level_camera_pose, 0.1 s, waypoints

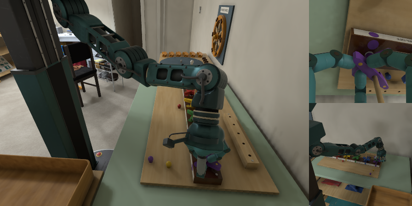R 137 392 326, 16 98 12, 36 -17 92, 19, tips 0 -17 136, 17 10 137, -15 8 136. Base. Camera 476, -1 51 86, 100 1 0
R534598331516598512536483592019t500500500i500500500m500500500 B500500500

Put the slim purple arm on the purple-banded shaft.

R534599331516598512536483592005t500501499i494496496m503499499
